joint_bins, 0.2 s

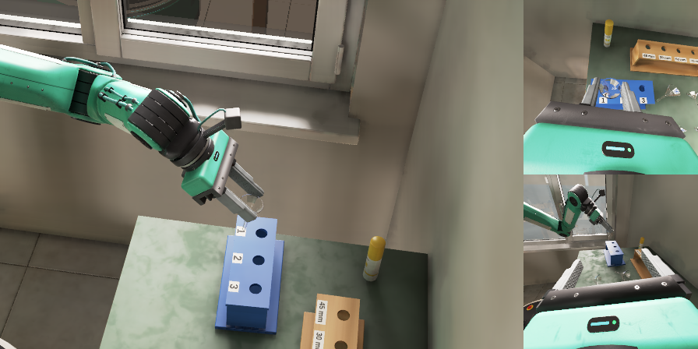R joints 28 25 0 98 -73 81 -65, 604 -201 209, 15 99 -7, 97 -14 18, 110. L joints 44 31 -36 116 27 -93 -141, 661 186 158, 70 -6 -71, -9 -100 0, 39. Torso joints 580. Camera 743 -702 1221, -5 67 -74, 99 13 5

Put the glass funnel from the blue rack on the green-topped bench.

128 128 128 128 128 128 128 255 137 122 125 124 147 101 132 85 128
